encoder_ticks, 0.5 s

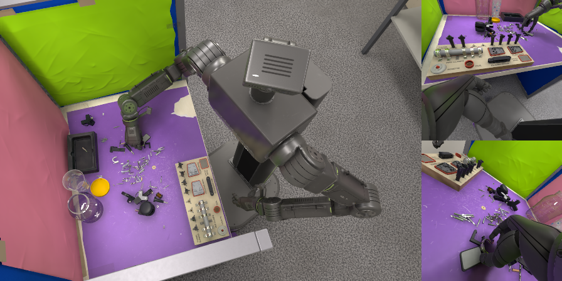R joints -17 33 6 95 70 -66 -63, 338 -308 17, -9 7 -99, 61 79 0, 20, tips 13 17 105, 13 62 105, 5 36 62, -8 34 55, -17 32 50. L joints -48 41 -17 126 45 -42 19, 120 127 41, -48 -49 -73, -88 30 38, 81, tips 13 10 103, 18 -89 104, 3 -90 105, -11 -90 102, -24 -88 86. Torso joints 807. Base. Camera 457 249 1385, -25 -26 -93, -79 61 4
1852,2424,2112,3133,2845,1298,1333,20,13,17,105,13,62,105,5,36,62,-8,34,55,-17,32,50,1502,2518,1850,3481,2562,1568,2265,81,13,10,103,18,-89,104,3,-90,105,-11,-90,102,-24,-88,86,807,0,0,2048

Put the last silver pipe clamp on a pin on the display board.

1854,2424,2109,3127,2847,1301,1330,2,13,22,105,13,57,105,5,36,62,-8,34,55,-17,32,50,1503,2518,1850,3482,2562,1566,2266,81,13,10,103,18,-89,104,3,-90,105,-11,-90,102,-24,-88,86,806,0,0,2048
